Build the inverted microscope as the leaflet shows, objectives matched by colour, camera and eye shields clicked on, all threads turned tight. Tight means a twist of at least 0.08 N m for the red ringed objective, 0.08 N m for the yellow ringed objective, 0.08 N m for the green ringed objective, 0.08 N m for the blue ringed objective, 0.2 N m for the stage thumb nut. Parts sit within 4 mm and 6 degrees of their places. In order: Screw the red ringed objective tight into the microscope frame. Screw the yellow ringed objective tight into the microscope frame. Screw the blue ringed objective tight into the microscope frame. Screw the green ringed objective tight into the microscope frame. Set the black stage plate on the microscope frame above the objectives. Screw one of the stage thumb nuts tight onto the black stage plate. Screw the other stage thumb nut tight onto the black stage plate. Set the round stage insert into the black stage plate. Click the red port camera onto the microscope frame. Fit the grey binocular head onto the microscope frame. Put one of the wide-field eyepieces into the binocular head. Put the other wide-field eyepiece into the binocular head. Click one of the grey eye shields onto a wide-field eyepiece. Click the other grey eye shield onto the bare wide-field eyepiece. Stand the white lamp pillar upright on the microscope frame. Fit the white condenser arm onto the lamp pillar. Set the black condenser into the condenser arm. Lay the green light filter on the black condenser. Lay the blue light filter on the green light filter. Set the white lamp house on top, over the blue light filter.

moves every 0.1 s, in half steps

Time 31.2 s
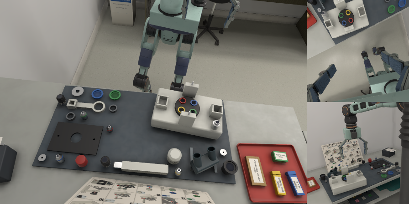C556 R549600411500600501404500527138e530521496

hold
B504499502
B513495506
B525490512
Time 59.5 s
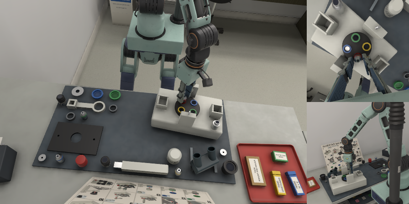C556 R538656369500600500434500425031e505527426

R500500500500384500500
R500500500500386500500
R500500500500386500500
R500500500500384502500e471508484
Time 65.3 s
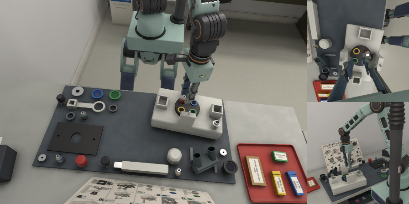C556 R536639356500600500472500596031e512525430

R490474392500440500500
R487492387500434500505
R487506389500430500500
R487518387498428500505
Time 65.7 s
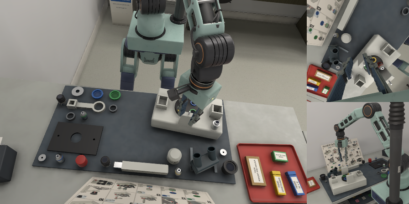C556 R534638332500600502429499570037e512534412

R490532392498430500500
R490544394498432500500
R490558402498438500500
R491568410496444500500
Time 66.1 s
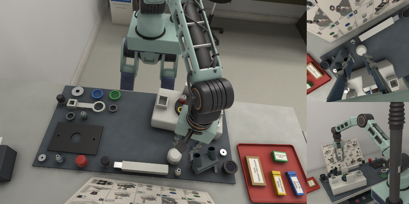C556 R531648310499600502404499527037e511551392

R493570430496456498500
R496568452498468498500
R498556474498482500500
R501542490
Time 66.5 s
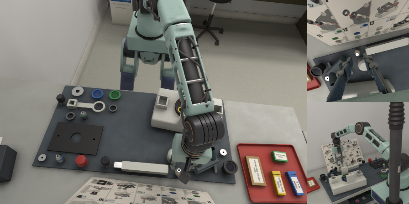C556 R530662301500600502400500507037e511566382

R502520498
R500506500498500500500
hold
hold
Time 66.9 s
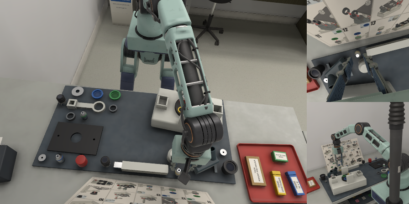C556 R530663300500600501400500507037e511567381

R500516500
R502534500
R502544502
R500546502
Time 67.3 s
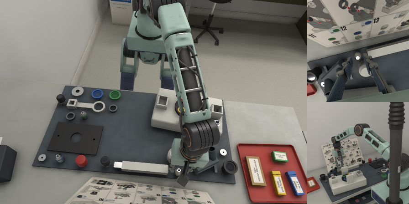C556 R531671301500600501400500507037e511569380

R500538500
R500528500
R500514500
hold
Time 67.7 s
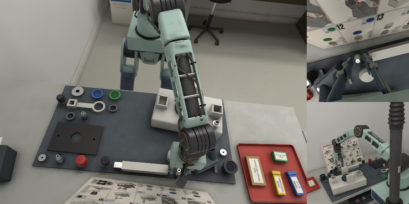C556 R531676301500600501400500507037e511572379

hold
R500500500500500500482
hold
hold
hold
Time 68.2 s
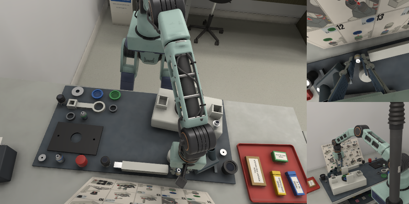C556 R531676301500600501400500507023e511572379

hold
hold
R500476500500494500495
R500448502500486500500
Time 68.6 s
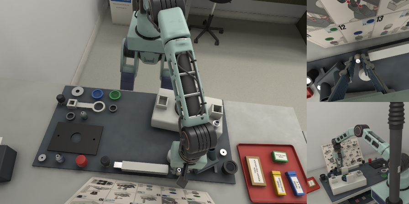C556 R531672301500600501400500504023e511571379

R501422512500466500500
R502410524500446500500
R503408534500434500500
R503416538502428500500
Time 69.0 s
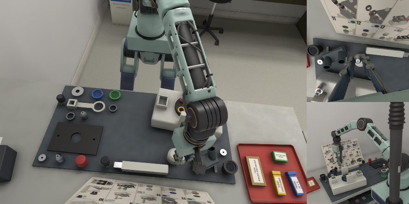C556 R531653306500600500407500462023e508559386

R503428542502426502500
R503438544502426502500e473456536
R506444548502426500500
R504450550502428500500
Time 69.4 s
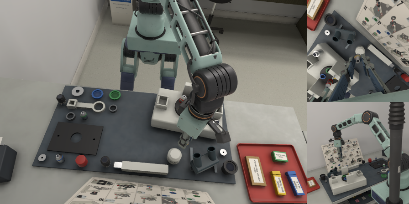C556 R532640316499600500442500419023e503548394

R504454552500428500500
R504458556500426500500
R504464558502428500500
R505470560502426500500
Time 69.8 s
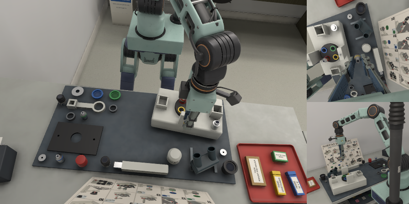C556 R533632327500600500488500401023e498539405

R505478564502428500500
R505486570502426502500
R508500572502426502500
R508516574502428500500
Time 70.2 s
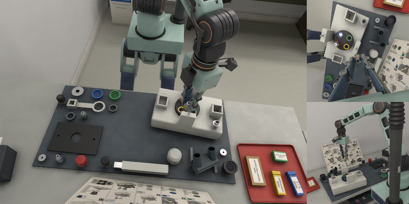C556 R534630344499600500549501413023e495532416

R506538572502426500500
R505556564500428500500
R504570546500436500500
R502574528502450500500
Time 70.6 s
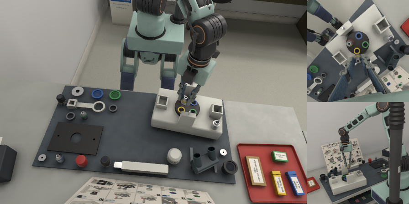C556 R535641356499600500583501444023e493529421

R501562512502470500500
R500542502500488500500
R500518500
hold
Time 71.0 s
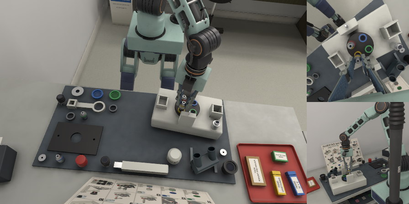C556 R535651357499600500590501456023e492532416

R500500500500500500500
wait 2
R500502500
R500506500502500498500
R500508500
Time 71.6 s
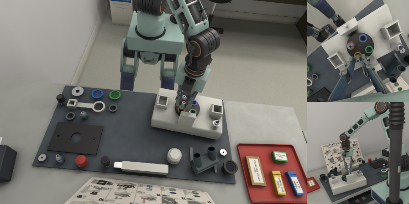C556 R535652357500600501590501456023e491533415

R500506498
R500506500
R500508500
R500508500
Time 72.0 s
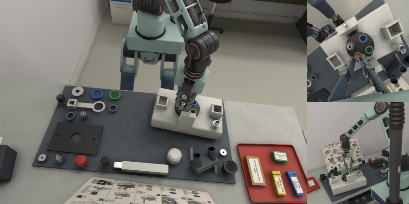C556 R535653357500600501590500456023e491533414

R500508500
R500508500
R500506500
R500500500
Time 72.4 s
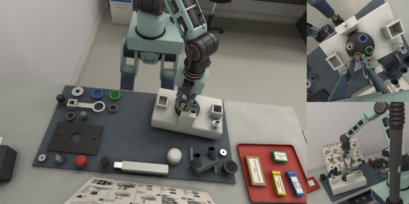C556 R535654357500600501590500456023e491534413

hold
hold
hold
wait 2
R500500500500546500500
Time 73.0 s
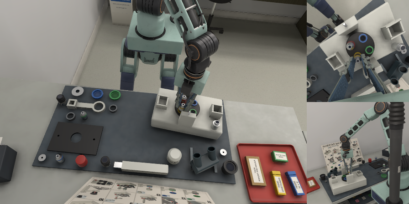C556 R535654357500600501588500452023e491534414

R500500500500592500500
R500500500500610500500
R500500502500610500500
R500500502500610500500
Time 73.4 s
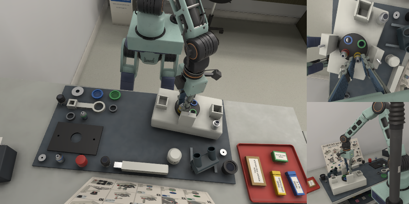C556 R535654357501600501534500406023e497531416

R500500502500606500500
R500500502500608500500
R500500500500608500500
R500500500500610500500
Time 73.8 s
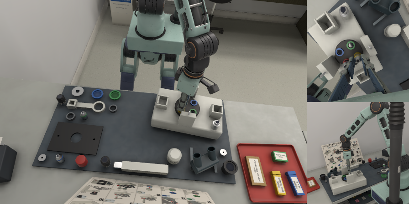C556 R535654358500600500445500417023e503530419

R500500500500610500500
R500500500500610500500
R500500500500608500500
R500500500500608500500
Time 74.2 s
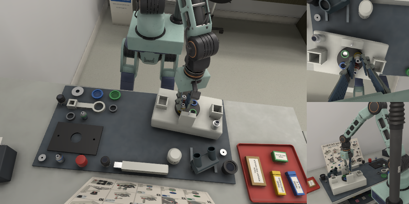C556 R535654358499600500401499485023e508529421

R500500500500610500500
R500500500500610500500
R500500500500608500500
R500500500500610498500
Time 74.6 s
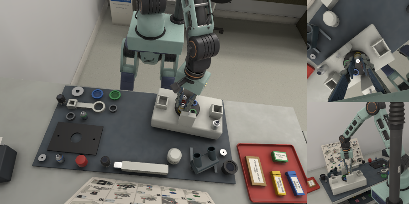C556 R535654358499600500422499562023e513529422

R500500500500610498500
R500500500500612500500
R500500500500608500500
R500500500500610500500
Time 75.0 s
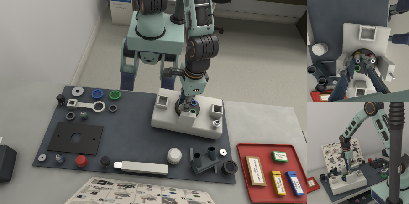C556 R535654357500600501484499599023e516529423

R500500500500610500500
R500500500500608500500
R500500500500600500500
R500500500500564500500
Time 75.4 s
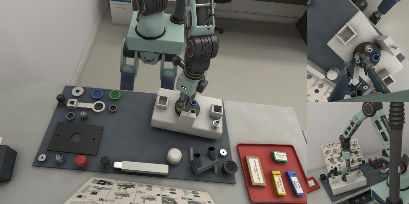C556 R535654357500600501565500576023e520529424

R500500500500522500500
hold
hold
R500500500500500500510
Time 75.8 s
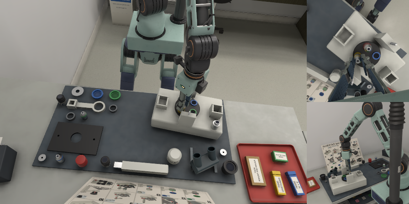C556 R535654357500600501569500573023e521529424

R500500500500500500508
hold
hold
R500500500500492500500
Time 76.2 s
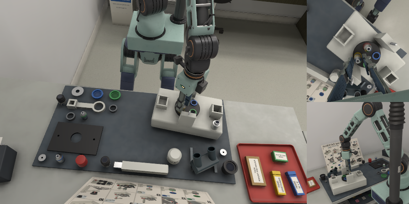C556 R535654357500600501568500573031e521529424

R500498500500452500500
R500496500500410500500
R498496500500390500500
R500498500500388500500
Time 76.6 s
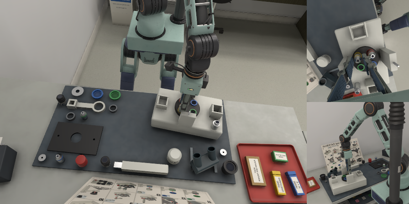C556 R535654357500600501508499600031e518529424

R500500502500386500500
R500500500500388500500
R500500500500388500500
R500500500500388500500
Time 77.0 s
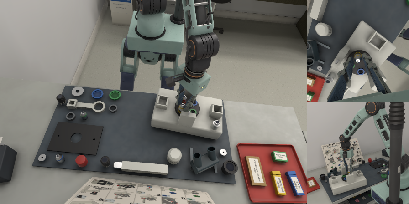C556 R535654357499600501438499578031e514529423

R500500500500386500500
R500500500500386500500e473502490
R500502500500388500500
R498500500500386500500
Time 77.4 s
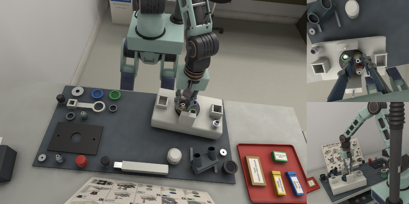C556 R535654357500600500400500492031e509529421

R500500500500386500500
R500500500500390500500
R500500500500388500500
R500500500500388502500
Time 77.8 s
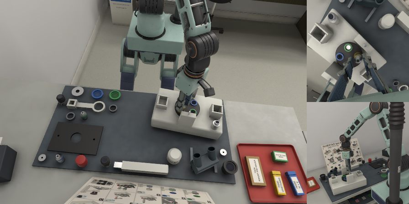C556 R535654358500600500442500419031e504530419

R500500500500386502500
R500500500500388500500
R500500500500386500500
R500500500500386500500
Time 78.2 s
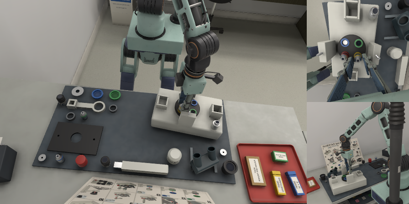C556 R535654358499600500523500403031e500531418

R500500500500386500500
R498500500500386500500
R500500500500388500500
R500500500500394500488
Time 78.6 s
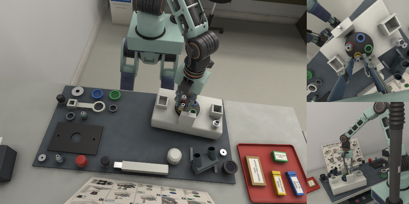C556 R535654357500600500589500454031e493532415

R500502500500436500500
R500500500500480500500
hold
R500500502500508500500
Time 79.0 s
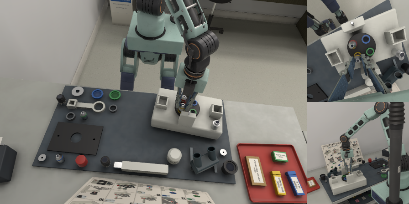C556 R535654357500600500596500471023e491533414

R500500502500548500495
R500500502500592500500
R500500502500610500500
R500500500502616500500
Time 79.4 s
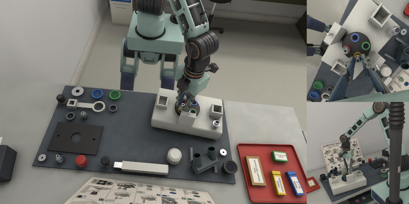C556 R535654357500600500556501417023e496532416

R500502500500616500500
R500502500500616500500
R500502500500616500500
R500502500500614500500
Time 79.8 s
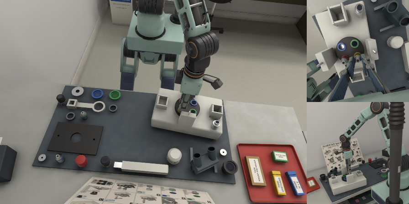C556 R535654358500600500483500401023e502530418

R500502500500614500500
R500502500500614500500
R500502500500614500500
R500502500500614500500
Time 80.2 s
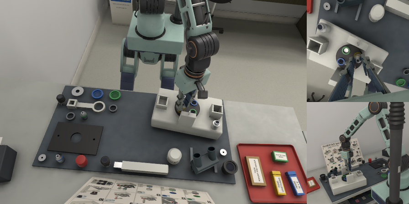C556 R535654358499600501414500450023e507529420

R500502500500614500500
R500502500500616500500
R500500500500614498500
R500500500500612498500
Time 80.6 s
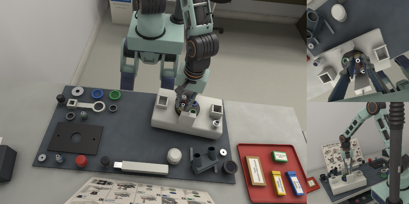C556 R535654358500600501410499544023e511529422

R500500500500614500500
R500500500500614500500
R500500500500614500500
R500500500500614500500
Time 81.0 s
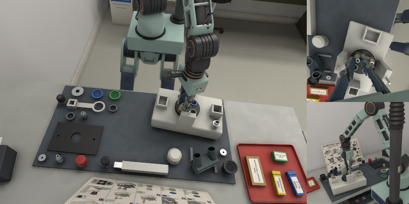C556 R535654357500600501465499594023e516529423

R500500500500616500500
R500500500500608500500
R500500500500568500500
hold
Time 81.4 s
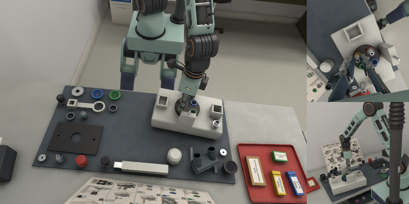C556 R535654357500600501537500593023e519529424

R500500500500502500500
hold
R500500500500500500510
R500500500500500500508
hold
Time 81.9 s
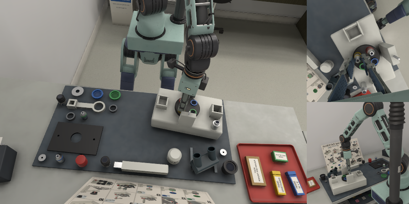C556 R535654357500600501537499593031e519529424

hold
R500500500500492500500
R500500500500452500500
R500500500500408500500
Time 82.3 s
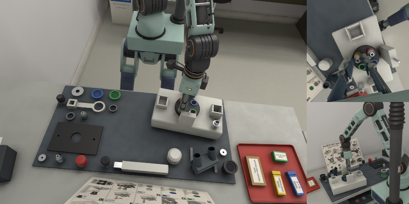C556 R535654357500600501522499598031e518529424

R498498500500390500500e473498492
R500498500500386500500
R500500500500386500500
R500500500500384500500
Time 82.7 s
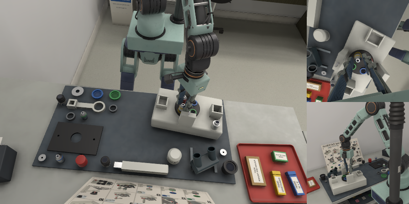C556 R535654358500600501441499581031e514529422

R500500500500384500500
R500500500500386500500
R500500500500386500500
R498500500500386500500
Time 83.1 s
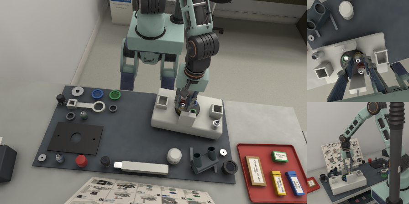C556 R535654357500600501402500517031e509529421

R498500500500386500500
R500502500500386500500
R500500500500386500500
R500500500500386500500
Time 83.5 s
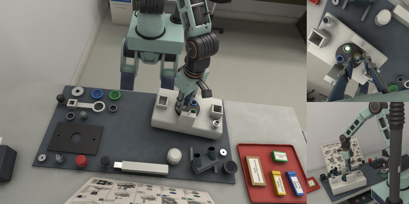C556 R535654357500600501432500427031e505529419

R500500500500388500500
R500500500500388500500
R500500500500386500500
R500500500500384500500
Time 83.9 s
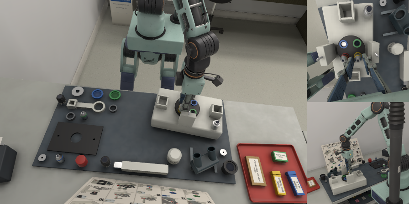C556 R535654358500600501511501401031e500531417

R500500500498388500500
R500500500500388500500
R500500500500384500500e463514485
R500500500500394500488
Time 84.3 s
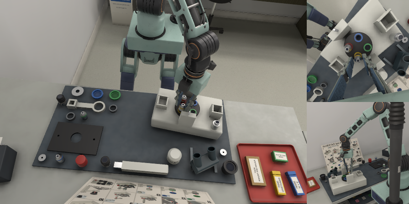C556 R535654358500600501577501436031e493532415

R500500500500436500500
R500500500500478500500
hold
R500500500500510500500
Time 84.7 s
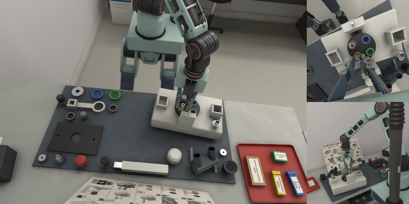C556 R535654357500600501596500472023e491534414

R500502500500550500495
R500502500500592500500
R500502500500610500500
R500502500500614500500
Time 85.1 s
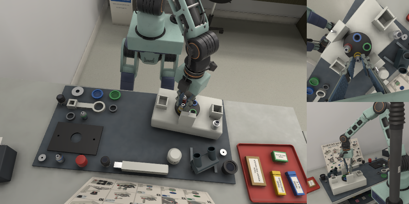C556 R535654357500600501565501424023e496532416

R500502500500616500500
R500502500500614500500
R500502500500614500500
R500502500500614500500
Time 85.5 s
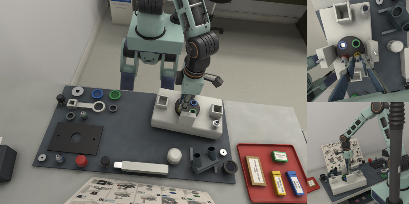C556 R535654357500600501483501402023e502530418

R500502500500614500500
R500502500500614500500
R500502500500612500500
R500502500500614500500
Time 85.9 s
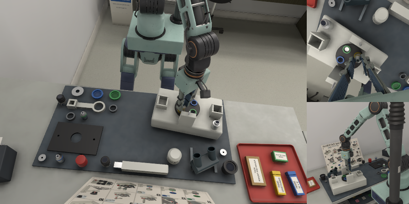C556 R535654358500600501414500450023e507529420

R500502500500614500500
R500502500500612500500
R500502500500614500500
R500502500500616500500
